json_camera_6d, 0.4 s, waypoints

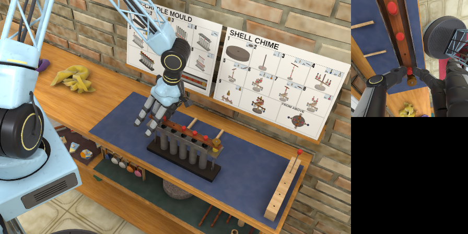R -41 -2 1255, -15 69 71, -73 40 -55, 8, tips 0 -17 175, 30 102 174, 0 15 178, -30 103 174. Camera 1078, 1 -72 -70
{"arm": {"position": [-0.041, -0.002, 1.255], "rotation": [0.664, 0.605, -0.440, -0.732, 0.404, -0.549], "gripper": 0.008, "thumb": [0.000, -0.017, 0.175], "index": [0.030, 0.102, 0.174], "middle": [0.000, 0.015, 0.178], "ring": [-0.030, 0.103, 0.174]}}

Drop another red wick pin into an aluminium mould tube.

{"arm": {"position": [-0.040, 0.000, 1.256], "rotation": [0.664, 0.605, -0.440, -0.732, 0.405, -0.547], "gripper": 0.000, "thumb": [0.000, -0.017, 0.175], "index": [0.030, 0.103, 0.174], "middle": [0.000, 0.015, 0.178], "ring": [-0.030, 0.104, 0.174]}}
